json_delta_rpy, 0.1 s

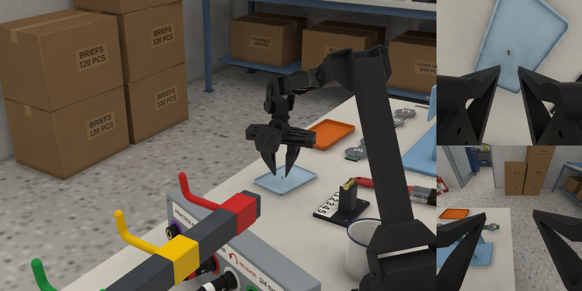R 267 -478 295, 95 7 -31, 10 -99 8, 66. L 481 208 32, 0 -3 -100, -94 -35 1, 24. Camera -187 1095 610, 63 -65 -42, -73 -69 -3

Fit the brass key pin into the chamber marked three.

{"left": {"position": {"x": 0.9, "y": -0.5, "z": -0.3}}}
